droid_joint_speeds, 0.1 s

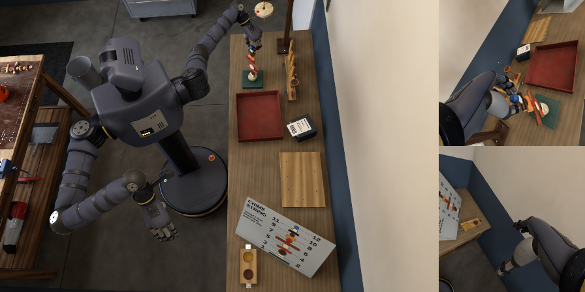R joints 93 31 -67 116 -115 105 -104, 496 -74 1363, 0 0 -100, 100 0 0, 96, tips 15 -12 123, 21 106 124, 4 106 125, -13 107 122, -28 104 102. L joints -56 16 114 62 82 -99 -86, -227 633 1094, 0 0 -100, -93 -36 0, 27, tips 16 -26 124, 23 -68 126, 6 -68 125, -10 -40 66, -22 -40 59. Torso joints 923. Camera 783 125 2424, -39 7 -92, 43 90 -12

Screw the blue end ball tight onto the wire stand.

[-0.01, -0.01, -0.01, -0.01, -0.01, -0.01, 0.00, 0.00, 0.000, 0.000, 0.000, 0.000, 0.000, 0.000, 0.000, 0.000, 0.000, 0.000, 0.000, 0.000, 0.000, 0.000, 0.000, 0.46, -0.47, 0.23, 1.01, -0.63, 0.71, 1.77, 0.72, 0.000, 0.000, 0.000, 0.000, 0.000, 0.000, 0.000, 0.000, 0.000, 0.000, 0.000, 0.000, 0.000, 0.000, 0.000, 0.003]
